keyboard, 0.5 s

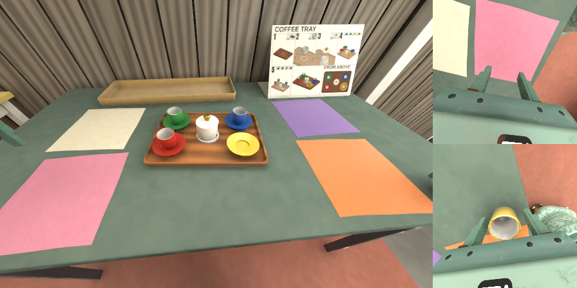R 577 328 161, 0 100 -1, -7 -1 -100, 77. L -408 208 176, -1 100 2, 10 2 -99, 56. Base. Head -6 46. Camera 355, 0 72 70, 100 0 0

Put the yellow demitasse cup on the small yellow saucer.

R> f1 x12
